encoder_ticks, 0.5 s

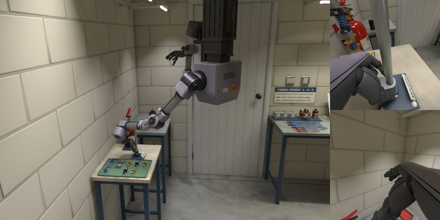R joints 61 -20 117 -5 -110 26, 579 -122 691, 45 50 -74, 89 -24 38, 96, tips 15 -12 123, 26 105 124, 5 106 125, -16 106 122, -40 102 103. L joints 29 22 48 61 -81 -52, 498 342 62, -33 -30 -89, -77 64 7, 17, tips 15 -25 124, 22 -67 125, 5 -45 63, -12 -43 56, -28 -40 51. Torso joints 681. Base. Camera -1016 1383 912, 71 -64 -28, -67 -74 -2
2741,1824,3380,1987,797,2349,96,15,-12,123,26,105,124,5,106,125,-16,106,122,-40,102,103,2381,2295,2599,2737,1131,1459,17,15,-25,124,22,-67,125,5,-45,63,-12,-43,56,-28,-40,51,681,0,0,2048

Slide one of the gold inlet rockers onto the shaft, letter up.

2741,1823,3381,1987,796,2349,96,15,-12,123,26,105,124,5,106,125,-16,106,122,-40,102,103,2410,2317,2557,2751,1154,1499,32,15,-14,124,23,-78,125,5,-43,71,-12,-40,64,-28,-39,56,681,0,0,2048
